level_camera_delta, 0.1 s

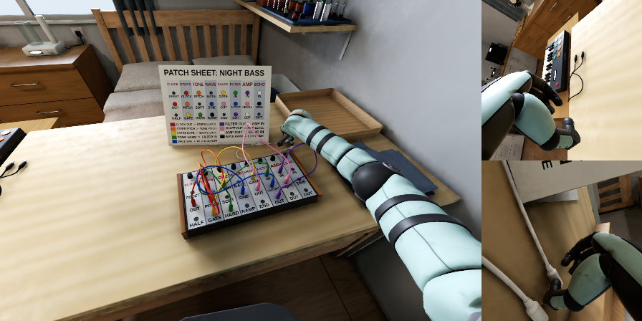R 224 514 598, 37 92 12, -30 0 95, 13, tips 14 22 91, 14 57 91, 5 37 62. L -579 311 199, -10 98 -14, 80 0 -60, 12, tips 14 -22 91, 14 -57 91, 5 -37 62. Base. Head -9 37. Camera 1319, 2 74 68, 100 -3 0

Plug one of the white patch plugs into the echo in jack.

R499504502500500500501t500500499i500500500m500500500 L500500500500500500501t500500499i500500500m500500501 B500500500 E501500
